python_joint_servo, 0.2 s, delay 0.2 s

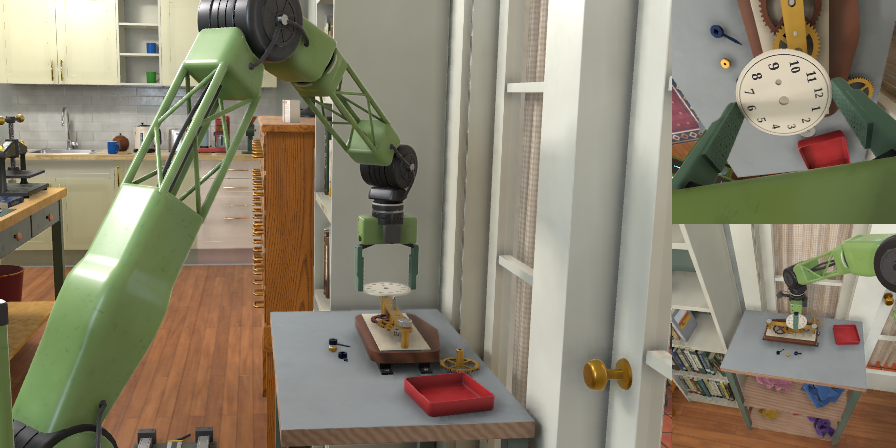R joints -6 29 99 0 52 132, 824 82 150, 0 0 -100, 81 -59 0, 98. Torso joints 535. Base. Camera -353 -889 526, 72 68 -16, 69 -72 1
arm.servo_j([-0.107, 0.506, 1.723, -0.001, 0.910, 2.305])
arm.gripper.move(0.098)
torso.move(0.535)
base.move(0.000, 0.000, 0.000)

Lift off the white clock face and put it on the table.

arm.servo_j([-0.081, 0.405, 1.964, 0.002, 0.772, 2.178])
arm.gripper.move(0.089)
